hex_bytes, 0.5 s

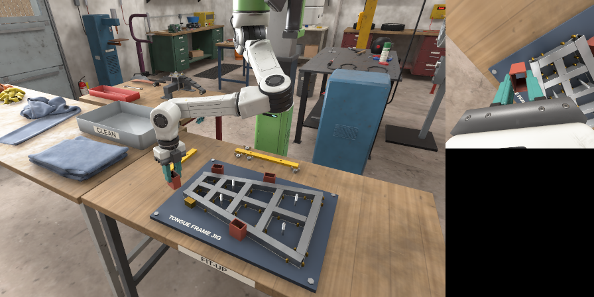R -179 532 732, 0 100 0, 74 0 67, 30. Base. Camera 658, -1 50 87, 100 1 0

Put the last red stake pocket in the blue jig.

5808DE95F80480B66DFFF800800800
